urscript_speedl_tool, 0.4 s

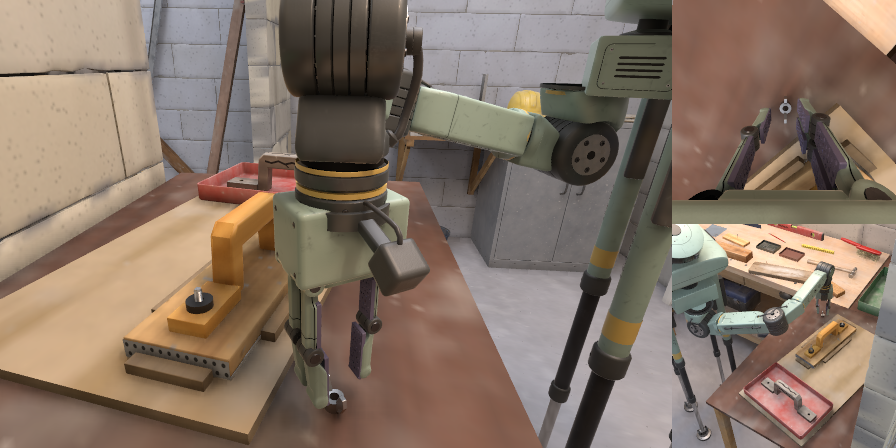R 6 233 262, 0 100 0, -89 0 -46, 33. Base. Camera 1169, 1 38 93, 100 -2 0

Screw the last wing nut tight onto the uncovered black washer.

speedl(in_tool([0.000, 0.000, 0.046, 0.00, 0.00, 0.00]), a=5)
rq_move(185)
set_base([0.000, 0.000, 0.000])
